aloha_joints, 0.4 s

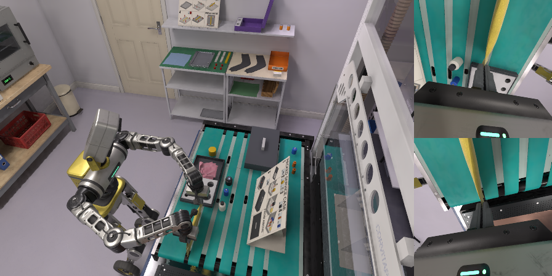R joints 96 27 -84 58 -90 100 -58, 574 -204 143, 0 0 -100, 100 1 0, 2. L joints 99 0 -88 45 -89 94 -44, 574 10 143, 8 0 -100, -100 -1 -8, 2. Torso joints 412. Base. Camera 848 -677 1370, -21 67 -71, 96 27 -4
[1.722, -0.007, -1.534, 0.782, -1.547, 1.647, -0.769, 0.02, 1.682, 0.467, -1.466, 1.021, -1.566, 1.751, -1.018, 0.02, 0.412, 0.000, 0.000, 0.000]

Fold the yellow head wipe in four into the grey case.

[1.672, 0.129, -1.540, 1.128, -1.541, 1.626, -0.557, 0.00, 1.622, 0.625, -1.463, 1.353, -1.561, 1.714, -0.854, 0.05, 0.412, 0.000, 0.000, 0.000]
